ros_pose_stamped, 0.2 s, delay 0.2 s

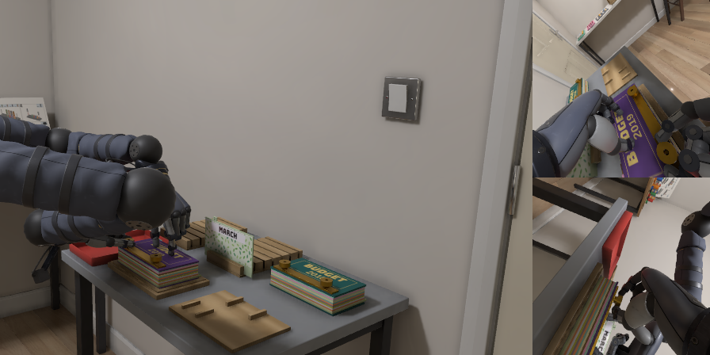R 448 6 72, 94 -8 -34, 8 100 1, 11, tips 16 30 122, 15 67 124, 6 45 63, -10 42 56, -22 42 51. L 511 -51 70, 0 0 -100, -18 98 0, 32, tips 15 -13 125, 15 -76 126, 6 -44 74, -10 -40 66, -21 -39 60. Base. Camera 103 -1150 482, 50 84 -21, 86 -51 4
right_pose: {position: {x: 0.4481, y: 0.0062, z: 0.0718}, orientation: {x: 0.036, y: 0.818, z: -0.021, w: 0.573}}
right_gripper: {position: 0.0106}
right_thumb: {thumb_x: 0.0157, thumb_y: 0.0303, thumb_z: 0.1220}
right_index: {index_x: 0.0149, index_y: 0.0666, index_z: 0.1243}
right_middle: {middle_x: 0.0064, middle_y: 0.0453, middle_z: 0.0629}
right_ring: {ring_x: -0.0097, ring_y: 0.0423, ring_z: 0.0561}
right_little: {little_x: -0.0219, little_y: 0.0419, little_z: 0.0506}
left_pose: {position: {x: 0.5113, y: -0.0511, z: 0.0697}, orientation: {x: -0.091, y: 0.996, z: -0.001, w: 0.002}}
left_gripper: {position: 0.0319}
left_thumb: {thumb_x: 0.0148, thumb_y: -0.0131, thumb_z: 0.1251}
left_index: {index_x: 0.0146, index_y: -0.0764, index_z: 0.1257}
left_middle: {middle_x: 0.0064, middle_y: -0.0435, middle_z: 0.0742}
left_ring: {ring_x: -0.0098, ring_y: -0.0399, ring_z: 0.0657}
left_little: {little_x: -0.0214, little_y: -0.0387, little_z: 0.0597}
base: {forward: 0.0000, left: 0.0000, turn_left: 0.000}

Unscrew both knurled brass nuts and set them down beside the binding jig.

right_pose: {position: {x: 0.4464, y: 0.0095, z: 0.0708}, orientation: {x: 0.155, y: 0.804, z: -0.110, w: 0.564}}
right_gripper: {position: 0.0134}
right_thumb: {thumb_x: 0.0149, thumb_y: 0.0250, thumb_z: 0.1241}
right_index: {index_x: 0.0149, index_y: 0.0655, index_z: 0.1253}
right_middle: {middle_x: 0.0064, middle_y: 0.0433, middle_z: 0.0739}
right_ring: {ring_x: -0.0097, ring_y: 0.0403, ring_z: 0.0661}
right_little: {little_x: -0.0209, little_y: 0.0388, little_z: 0.0596}
left_pose: {position: {x: 0.5111, y: -0.0502, z: 0.0623}, orientation: {x: -0.091, y: 0.996, z: -0.002, w: 0.000}}
left_gripper: {position: 0.0144}
left_thumb: {thumb_x: 0.0152, thumb_y: -0.0278, thumb_z: 0.1237}
left_index: {index_x: 0.0151, index_y: -0.0694, index_z: 0.1257}
left_middle: {middle_x: 0.0064, middle_y: -0.0436, middle_z: 0.0735}
left_ring: {ring_x: -0.0099, ring_y: -0.0400, ring_z: 0.0656}
left_little: {little_x: -0.0210, little_y: -0.0388, little_z: 0.0599}
